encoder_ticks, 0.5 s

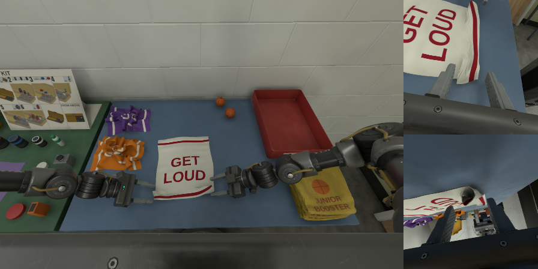R joints 63 37 -125 110 2 -2 -134, 341 -50 840, -2 83 -56, -100 -3 0, 54. L joints 59 60 -123 112 -2 13 -146, 314 204 841, 2 -83 -56, -100 -3 0, 51. Torso joints 824. Base. Head 0 54. Camera 123 0 1510, 58 0 -81, 0 -100 0
2764,2469,627,3301,2075,2024,524,54,2724,2731,649,3319,2031,2194,386,51,824,0,0,2048,2047,2667

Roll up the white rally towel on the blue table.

2749,2457,629,3281,2081,2028,519,44,2708,2712,653,3306,2041,2183,385,47,824,0,0,2048,2046,2667
